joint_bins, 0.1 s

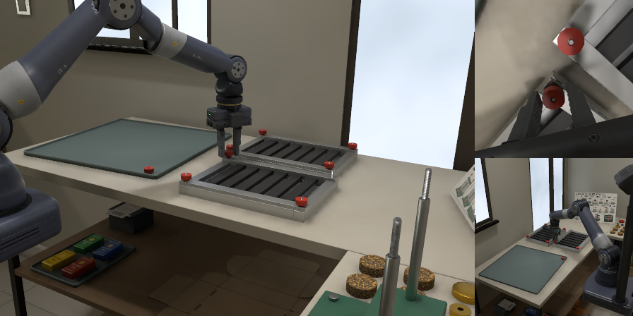R joints 26 58 54 0 69 -82, 594 -256 49, -1 0 -100, 84 -55 -1, 32. Torso joints 511. Base. Camera -505 -889 445, 83 46 -31, 49 -87 1

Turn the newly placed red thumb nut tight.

128 128 127 128 129 155 45 128 128 128 128
